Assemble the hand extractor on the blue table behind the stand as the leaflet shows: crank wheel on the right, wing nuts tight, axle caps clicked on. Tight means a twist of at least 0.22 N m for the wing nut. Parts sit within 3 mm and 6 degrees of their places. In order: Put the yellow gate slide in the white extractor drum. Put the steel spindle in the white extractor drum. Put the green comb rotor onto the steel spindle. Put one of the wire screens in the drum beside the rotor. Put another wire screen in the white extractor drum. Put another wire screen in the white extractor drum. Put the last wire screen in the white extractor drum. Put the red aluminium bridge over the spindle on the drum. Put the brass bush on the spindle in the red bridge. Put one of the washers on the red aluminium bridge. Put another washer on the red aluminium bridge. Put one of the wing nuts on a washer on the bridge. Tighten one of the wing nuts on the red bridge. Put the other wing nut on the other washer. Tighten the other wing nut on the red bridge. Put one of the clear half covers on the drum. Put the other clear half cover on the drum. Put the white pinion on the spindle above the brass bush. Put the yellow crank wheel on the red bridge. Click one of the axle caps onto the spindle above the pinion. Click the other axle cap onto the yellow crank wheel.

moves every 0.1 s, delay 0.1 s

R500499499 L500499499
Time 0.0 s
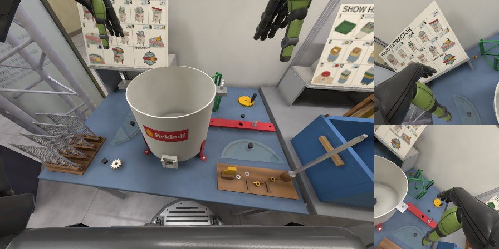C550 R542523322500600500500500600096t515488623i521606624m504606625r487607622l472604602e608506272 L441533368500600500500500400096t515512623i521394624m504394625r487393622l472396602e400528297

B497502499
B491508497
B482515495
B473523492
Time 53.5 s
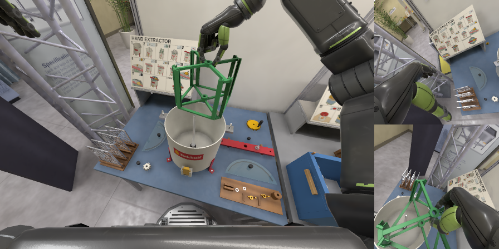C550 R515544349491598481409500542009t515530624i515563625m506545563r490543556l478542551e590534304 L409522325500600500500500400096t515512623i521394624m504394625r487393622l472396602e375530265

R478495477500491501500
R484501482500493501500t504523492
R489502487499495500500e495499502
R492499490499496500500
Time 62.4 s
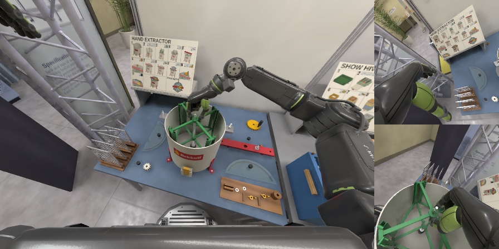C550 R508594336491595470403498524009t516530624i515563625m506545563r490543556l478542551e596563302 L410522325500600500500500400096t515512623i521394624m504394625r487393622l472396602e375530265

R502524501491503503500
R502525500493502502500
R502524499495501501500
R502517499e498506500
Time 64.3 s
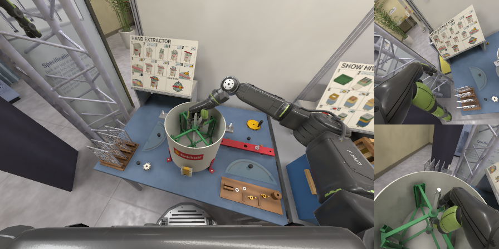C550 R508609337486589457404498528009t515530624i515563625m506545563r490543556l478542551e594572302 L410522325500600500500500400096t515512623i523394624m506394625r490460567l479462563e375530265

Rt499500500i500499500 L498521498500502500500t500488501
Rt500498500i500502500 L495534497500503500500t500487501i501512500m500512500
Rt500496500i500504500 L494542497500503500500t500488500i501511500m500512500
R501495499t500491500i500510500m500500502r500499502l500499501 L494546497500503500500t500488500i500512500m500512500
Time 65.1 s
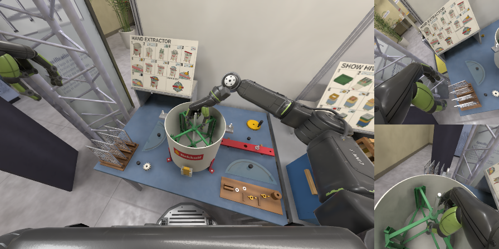C550 R508603337486589457404498528029t515517624i515577625m506544568r490540560l478540555e594569302 L405552324500600499492499400047t515486625i524425626m506422625r490460566l478461560e367546248

R501457500r500500502e499480504 L493547497500504500500t500497500m500505500
R501458500r500500502e497479505 L493547497500504500500t500497500
R501458500m500500501r500500502l500500502e496478505 L494547497500503500500t500497499i500503499m500503499r500500499l501500499
R506465494501501500500r500500502e505481499 L494547497500503500500t501489497i499506498m500505498r500500497l501500498
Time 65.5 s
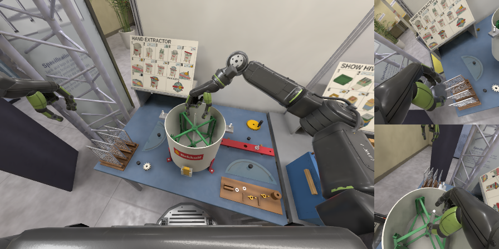C550 R508584337486589457404498528030t515516624i515578625m506544573r490540563l479538558e593559305 L401577323500600500486500401032t515478625i524431626m506430625r490460566l478461560e366551233

R518477487503503499500r500500502 L494547497501504500500t500497500i500502500m500502500r500500499l500500499
R529485480505505499500l500501501 L493547496501503500500t500494499i500502500m500503499r500500499l500500499e501504487
R536485475506506498500e519499486 L494547496500503500500t499504501i500496501m500498501r500500502l500500501e501504492
R539483472506506498500e539490468 L494546497500504500500
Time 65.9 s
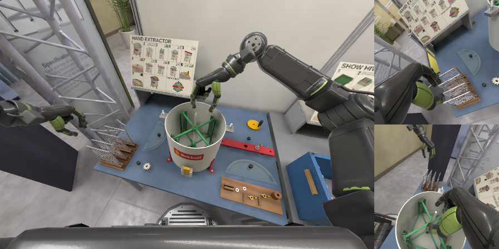C550 R517573331486592463406499533030t515516624i515578625m506544574r490540566l478539559e605556297 L398598322500600499481499402021t515470623i524434625m506434624r490460565l479461559e366552227

R540483472507507498500l501500500 L493546499501503500500
R540484471506507497500 L495544497501502500500
R539483472506506497500 L498534498501502500500
R539484473506506497500 L500522499
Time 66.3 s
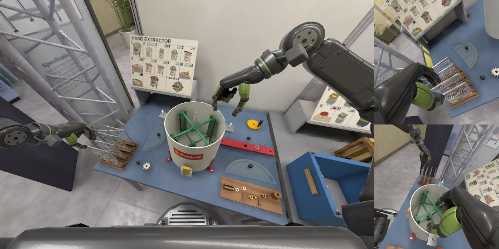C550 R534567319486596474409499542030t515516624i515578625m506544574r490540566l479539560e621550279 L395618321500600500476500403028t515475624i523431625m506432625r490460566l479461560e366552228

R539484472506506496500 L501509500
R539483471506506496500
R539483472506506496500
R538484472505506496500
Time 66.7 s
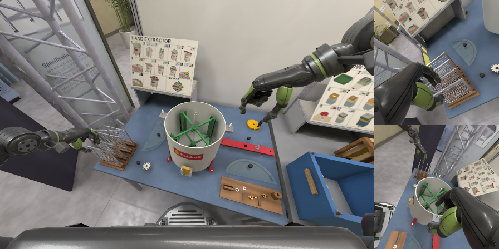C550 R549561309489598484413499550030t515516624i515578625m506544574r490540566l479539559e628549264 L395622322500600500475500403028t515475624i523431625m506432625r490460566l479461560e366552229

R538484472505506495500
R539484472505506495500 L500499499
R539486472505506496500
R532489477505506496500
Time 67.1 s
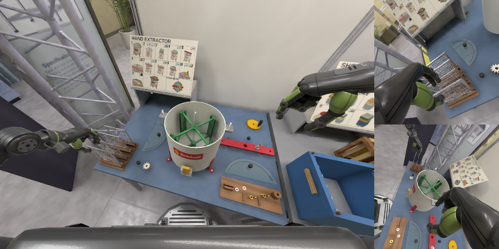C550 R566555297495600494419499558030t515516624i515578625m506544574r490540566l479539559e633548244 L395622321500600500475500403028t515475624i523431625m506432625r490460566l479461560e366552229

R519491486504505496500
R508494495502503497500
R503498500
hold
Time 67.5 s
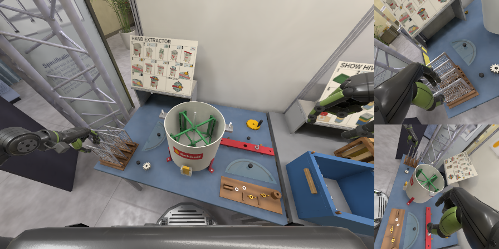C550 R575551291499600500423499564030t515516624i515578625m506544574r490540566l479539559e633549233 L395622322500600500475500403028t515475624i523431625m506432625r490460566l479461560e365552230

hold
hold
hold
hold
R499500501
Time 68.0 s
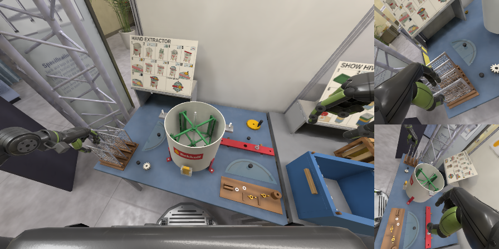C550 R575551291500600500423500564030t515516624i515578625m506544574r490540566l479539559e634549233 L395622321500600500475500403028t515475624i523431625m506432625r490460566l479461560e366552229

hold
hold
hold
L501507503500501500500t500496500i500505500m500505500
L501515506500502500500
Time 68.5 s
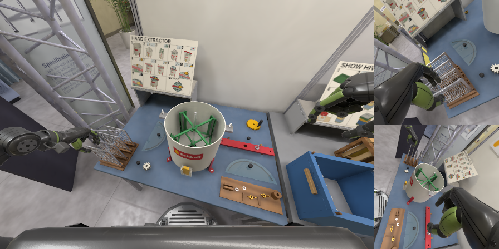C550 R575551291500600500423500564030t515516624i515578625m506544574r490540566l479539559e634549233 L395622322500600500475501403028t515475624i523431625m506432625r490460566l479461560e365552230

L500519505i500505500m500505500
L500517502t500497500i500505500m500505500
L500510500t500497500i500505500m500505500
Li500505500m500505500
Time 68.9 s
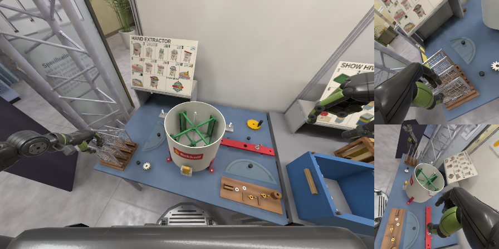C550 R575551291500600500423500564030t515516624i515578625m506544574r490540566l479539559e634549233 L395630323500600500474500404018t515471624i523437625m506438625r490460566l479461560e365553234

Lt500497500i500505500m500505500
Lt500497500i500505500m501505500
Lt500496500i500505500m501505500
Li500506500m500505500
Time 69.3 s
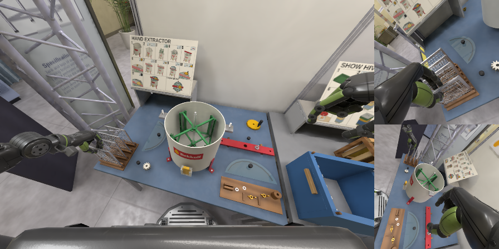C550 R575551291500600500423500564030t515516624i515578625m506544574r490540566l479539559e634549233 L395630323500600500474500404008t515467624i524444626m506444625r490460566l479461560e365553234

Lt500496501
Lt500496500
Lt501494498i499504498m500503498r500500499l500500499
R500499500 Lt501487495i498507497m499507496r500500497l500500497
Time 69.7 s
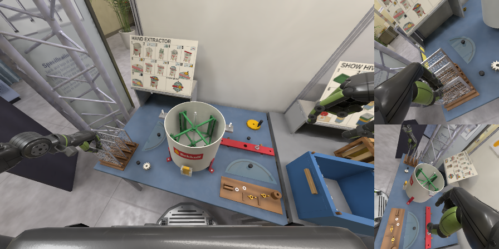C550 R575551291500600500423500564030t515516624i515578625m506544574r490540566l479539559e634549233 L395630323500600500474500404001t515464625i524449626m506448626r490460566l479461559e365553234

Lt502481492i497510496m499510495l501500497
Li498509496m499509495r500500497
Lt502481493i498510496m499510495r500500497l501499498
Lr500500497l501499498
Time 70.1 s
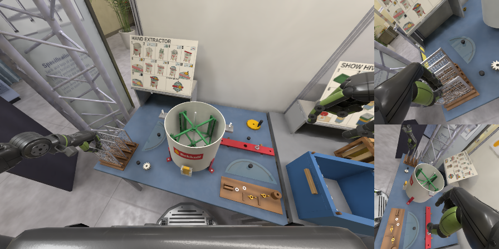C550 R575551291500600500423500564030t515516624i515578625m506544574r490540566l479539559e634549233 L395630323500600500474500404000t515463624i524450625m506449625r490460562l479461556e365553234

Lr500500497l500500498
Lr500500497l500500498
L501497500
L501487500t502480492r500499498l500499498
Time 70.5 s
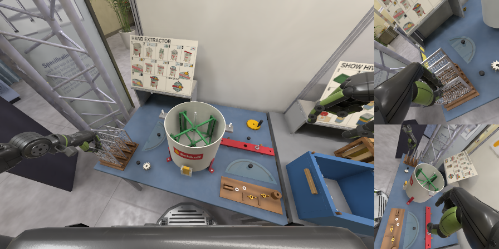C550 R575551291500600500423500564030t515516624i515578625m506544574r490540566l479539559e634549233 L395630323500600500474500404000t515464624i524450625m505450625r490460559l479460554e365553234

L500473500
L500459500
L501450499r499499499l500499499
L502445499
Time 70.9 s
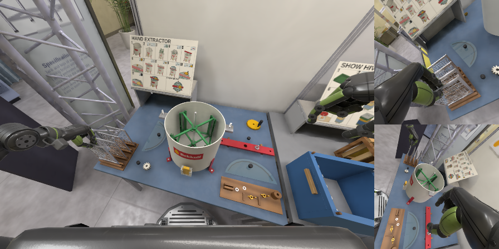C550 R575551291500600500423500564030t515516624i515578625m506544574r490540566l479539559e634549233 L395617323500600501474501403000t515463624i524450625m505450625r490459558l479459552e365552230

L505445499499501500500
L509446500r500499499
L514448500
L520450499
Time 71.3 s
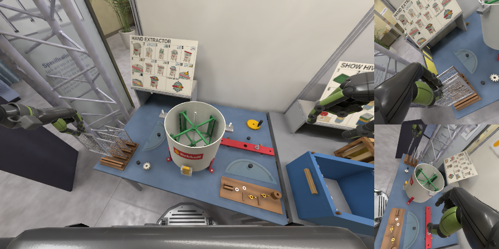C550 R575551291500600500423500564030t515516624i515578625m506544574r490540566l479539559e634549233 L398593323500600500473500404000t515463624i524450625m505450625r490458557l478458551e366551229

L525452499
L532456498
L537461498
L542466498e503490535
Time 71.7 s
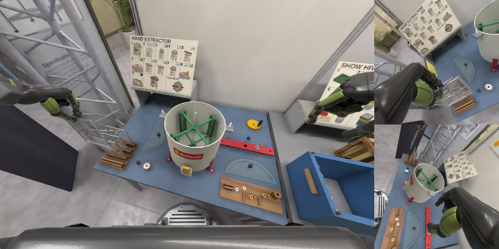C550 R575551291500600500423500564030t515516624i515578625m506544574r490540566l479539559e634549233 L412571322500600500473500404000t515463624i524450625m505450625r490458556l478458551e365550240

L545470498500499501500e505486539
L548475498e508481541
L550480497e512481544
L551482497e515481545
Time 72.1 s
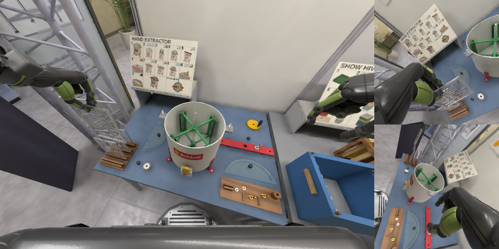C550 R575552291500600500423500564030t515516624i515578625m506544574r490540566l479539559e634549233 L431561321499600500474500403000t515463624i524450625m505450625r490458556l478458551e367545253

L551484497e521477545
L551483497
L551483497
L552484497
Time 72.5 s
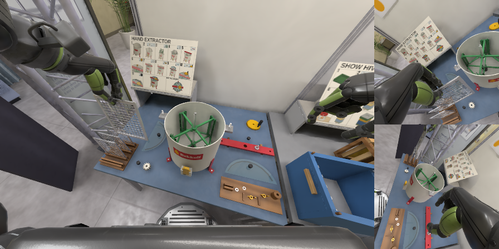C550 R575551291500600500423500564030t515516624i515578625m506544574r490540566l479539559e633549233 L456553319500600500474500403000t515463624i524450625m505450625r490458556l478458551e380532278

L552485496i496510495r500499499
L551486496e542471531
L551488496e544472526
L552494496e547477524
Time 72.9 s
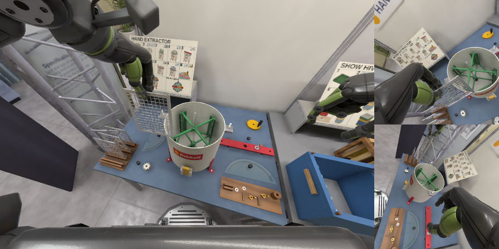C550 R575552291500600500423500564030t515516624i515578625m506544574r490540566l479539559e633549233 L480548318500600500474499403000t514463624i522449625m505450625r490457556l478458551e399520292

L551502496e547483522
L544516497
L535529498
L519534498
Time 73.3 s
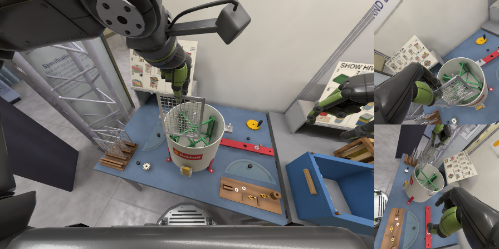C550 R575552291500600500423500564030t515516624i515578625m506544574r490540566l479539559e633549233 L498553317499600499474499403000t514463624i522449625m505450625r490457556l478458551e413515300

L506530498
L499518499t501481492i499510496
hold
hold
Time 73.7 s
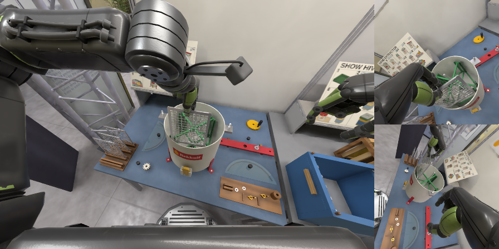C550 R575552291500600500423500564030t515516624i515578625m506544574r490540566l479539559e633549233 L502564316500600499474499404000t514463624i523449625m505450625r490457556l478458551e419520304

hold
hold
hold
L498499499501499500500
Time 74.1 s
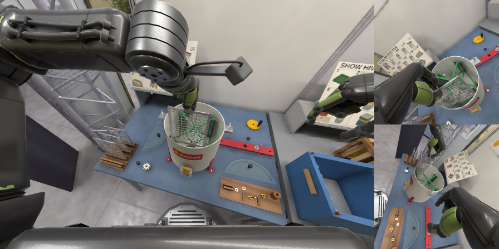C550 R575552291500600500423500564030t515516624i515578625m506544574r490540566l479539559e633549232 L502563317500600500474500404000t514463624i523450625m505450625r490457556l478458551e418520304

L497498499
L498498498500500500500
hold
L499499499
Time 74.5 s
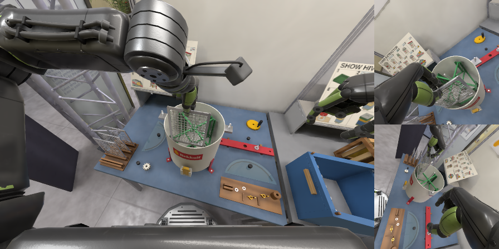C550 R575552291500600500423500564030t515516624i515578625m506544574r490540566l479539559e633549233 L501563316500600500474500403000t514463624i523450625m505450625r490457556l478458551e418520304

hold
hold
L499500500
L500501501
L501501502
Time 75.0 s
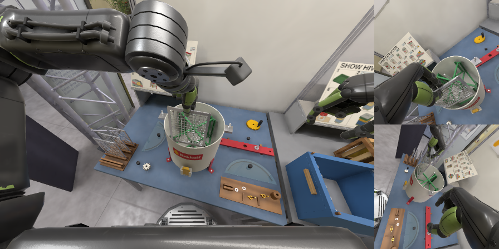C550 R575552291500600500423500564030t515516624i515578625m506544574r490540566l479539559e633549233 L502564317500600500474500403000t514463624i523450625m505450625r490457556l478458551e418520304

L502502502500501500500
L502502503
L501502503
L501502502
